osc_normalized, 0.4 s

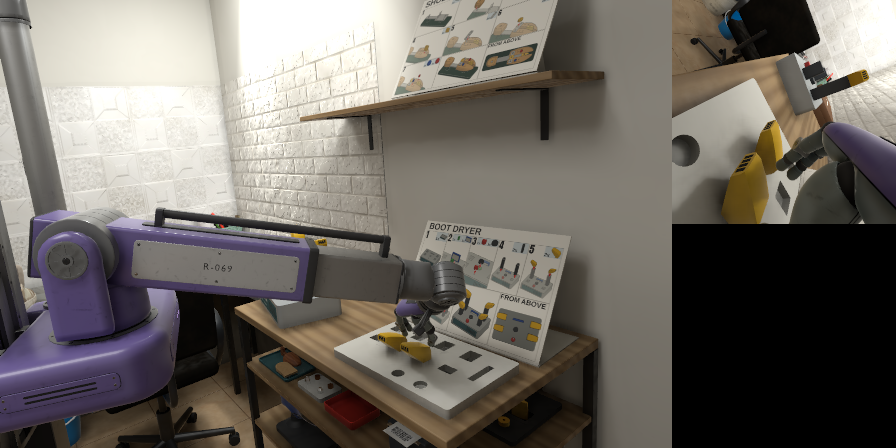R 651 80 78, 34 29 -90, -40 91 14, 53, tips 15 14 122, 24 81 123, 6 81 123, -8 31 78, -18 33 70. Camera 237 -778 529, 27 94 -19, 95 -29 -9

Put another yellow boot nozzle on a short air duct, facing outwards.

[0.006, -0.002, -0.184, -0.004, -0.012, 0.014, -0.12, 0.000, 0.000, 0.000, 0.000, 0.000, 0.000, 0.000, 0.000, 0.000, 0.000, 0.000, 0.000, 0.000, 0.000, 0.000]
